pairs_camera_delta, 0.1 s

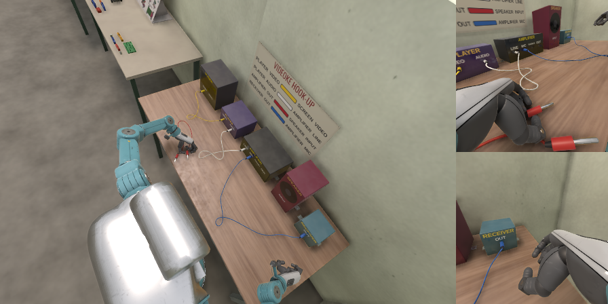R 263 492 1013, 5 -16 99, 97 26 0, 15, tips 18 26 106, 17 68 108, 7 44 74. L -237 12 1350, -2 89 45, -98 7 -19, 16, tips 18 -25 106, 17 -68 108, 6 -43 74. Base. Camera 1196, 13 -49 -86

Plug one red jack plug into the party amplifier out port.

R: position x=+0 y=+0 z=+0 thumb thumb_x=+0 thumb_y=+0 thumb_z=+0 middle middle_x=-1 middle_y=+0 middle_z=-1 | L: position x=+0 y=+1 z=+1 rotation rx=+0.0 ry=+0.1 rz=-0.1 grip=-7 thumb thumb_x=+0 thumb_y=-5 thumb_z=+0 index index_x=+0 index_y=+5 index_z=+0 middle middle_x=+0 middle_y=+0 middle_z=+0 | base forward=+0 left=+0 turn_left=+0.0
